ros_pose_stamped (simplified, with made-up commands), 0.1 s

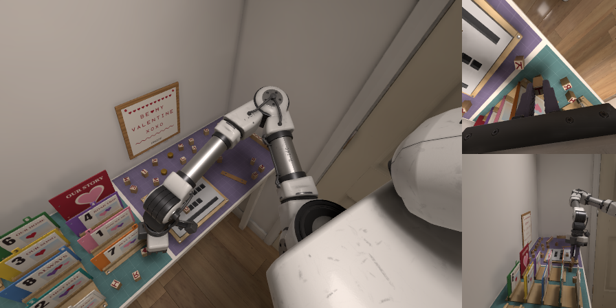R 493 269 76, 6 19 -98, -95 30 0, 15. Base. Camera 218 287 780, 50 -43 -75, -52 -85 14
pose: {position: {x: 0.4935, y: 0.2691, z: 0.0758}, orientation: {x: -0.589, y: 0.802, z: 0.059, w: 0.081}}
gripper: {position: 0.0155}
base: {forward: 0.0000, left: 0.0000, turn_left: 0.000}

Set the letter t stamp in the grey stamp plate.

pose: {position: {x: 0.5041, y: 0.2402, z: 0.0768}, orientation: {x: -0.736, y: 0.669, z: 0.078, w: 0.064}}
gripper: {position: 0.0005}
base: {forward: -0.0002, left: -0.0001, turn_left: 0.000}
